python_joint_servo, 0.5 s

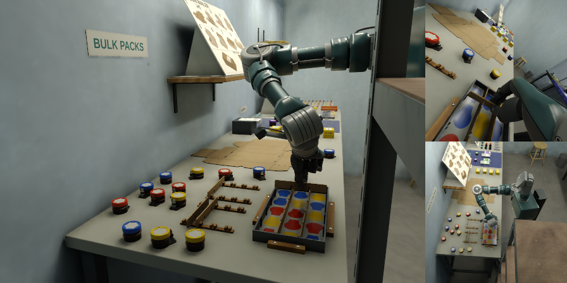R joints 88 14 -120 121 -82 101 35, 285 -83 51, -4 -11 -99, -30 -95 12, 0, tips 15 41 124, 24 52 125, 7 53 125, -10 43 56, -22 42 51. Torso joints 694. Base. Camera 427 739 367, 11 -97 -23, -99 -11 -3
arm.servo_j([1.538, 0.250, -2.095, 2.113, -1.439, 1.760, 0.617])
arm.gripper.move(0.000)
arm.move_thumb(0.015, 0.041, 0.124)
arm.move_index(0.024, 0.052, 0.125)
arm.move_middle(0.007, 0.053, 0.125)
arm.move_ring(-0.010, 0.043, 0.056)
arm.move_little(-0.022, 0.042, 0.051)
torso.move(0.694)
base.move(0.000, 0.000, 0.000)

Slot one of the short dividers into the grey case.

arm.servo_j([1.531, 0.241, -2.098, 2.096, -1.433, 1.762, 0.630])
arm.move_thumb(0.021, 0.080, 0.101)
arm.move_index(0.018, 0.031, 0.114)
arm.move_middle(0.004, 0.035, 0.113)
